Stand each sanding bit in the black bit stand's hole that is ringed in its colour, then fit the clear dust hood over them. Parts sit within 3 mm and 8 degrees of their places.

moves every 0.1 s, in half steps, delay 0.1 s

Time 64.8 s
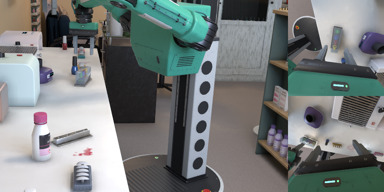C516 R397539702501600500446501584110e420499791 L441575657500600500401500510056e485506577

done
